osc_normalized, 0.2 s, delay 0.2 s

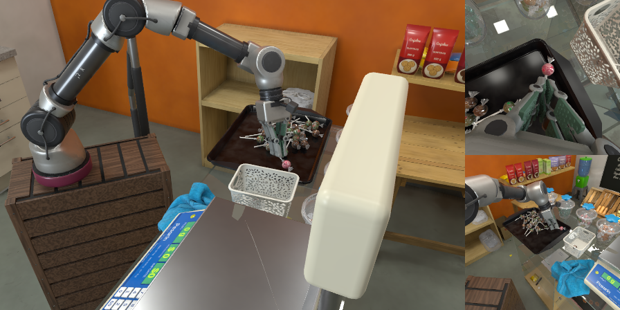R 613 524 71, 35 3 -94, 8 -100 -1, 3. Camera 1400 80 663, -77 30 -56, 36 93 0

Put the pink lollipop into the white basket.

[0.196, -0.119, 0.185, 0.005, 0.166, -0.019, 1.00]
